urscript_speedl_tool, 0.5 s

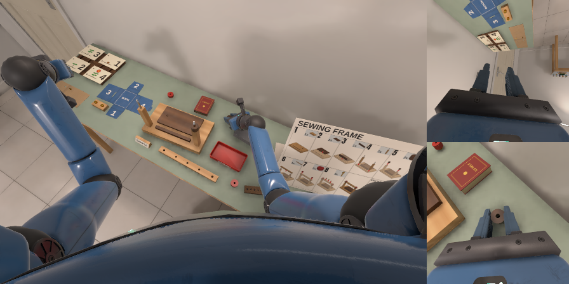R 79 807 548, -38 69 61, 85 0 53, 28. L -484 461 483, -34 64 69, -90 0 -44, 36. Base. Camera 828, 0 89 46, 100 0 0

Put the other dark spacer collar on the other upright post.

speedl(in_tool([0.068, -0.040, -0.043, 0.06, 0.00, -0.06]), a=5) # right
rq_move(203) # right
speedl(in_tool([0.000, 0.000, 0.000, 0.00, 0.00, 0.00]), a=5) # left
rq_move(157) # left
set_base([0.000, 0.000, 0.000])
